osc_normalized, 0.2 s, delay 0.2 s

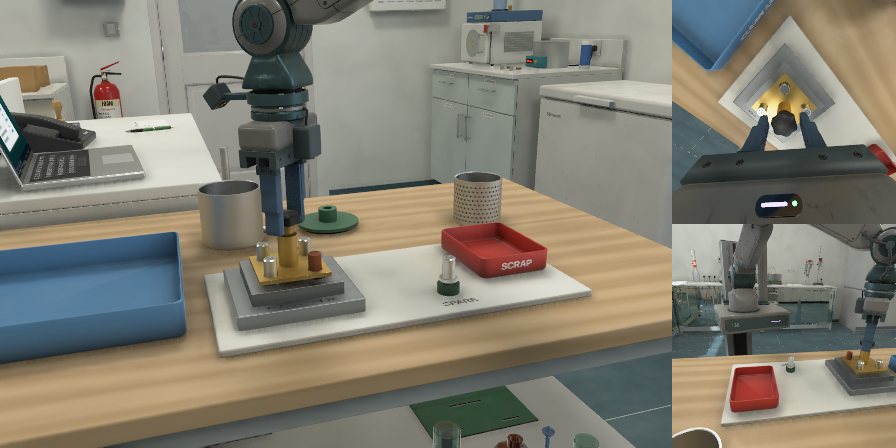R 656 184 112, 0 0 -100, 58 -82 0, 44. Base. Camera 24 495 333, 81 -49 -31, -53 -85 -3

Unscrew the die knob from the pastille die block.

[-0.003, -0.005, 0.001, -0.001, -0.001, -0.664, 0.20, 0.000, 0.000, 0.000]
